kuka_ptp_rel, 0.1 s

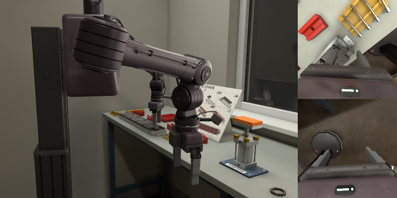R joints 101 98 -117 131 -79 -11 -61, 283 -369 138, -1 0 -100, 7 -100 0, 110. L joints 92 77 -119 104 -64 -6 -98, 389 401 74, 0 0 -100, -55 -83 0, 58. Torso joints 793. Base. Camera 31 -1068 471, 20 96 -17, 98 -21 0

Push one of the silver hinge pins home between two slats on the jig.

L: PTP_REL {A1 -1.20, A2 -1.64, A3 1.23, A4 0.13, A5 -0.35, A6 -0.28, A7 10.83}
L: GRIP(25.6)
